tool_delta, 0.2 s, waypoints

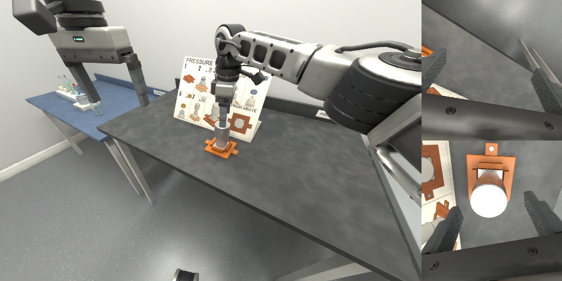R 48 244 413, 0 100 0, -23 0 -97, 80. L -202 128 293, 0 100 0, -99 0 16, 110. Base. Camera 395, 0 65 76, 100 0 0

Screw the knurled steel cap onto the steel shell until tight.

R526519478500500496500 L500500500 B500500500
